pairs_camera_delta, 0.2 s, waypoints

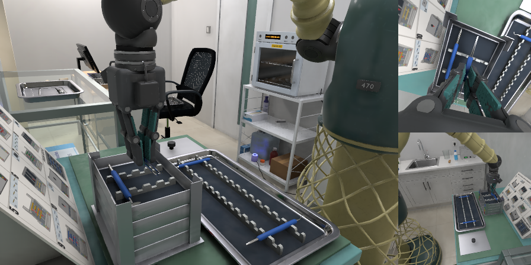R -104 32 484, -3 93 36, 82 -18 54, 9. Camera 375, 3 -94 -35

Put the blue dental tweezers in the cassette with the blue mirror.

position x=-14 y=+17 z=+3 rotation rx=-0.4 ry=+3.0 rz=+2.1 grip=-3
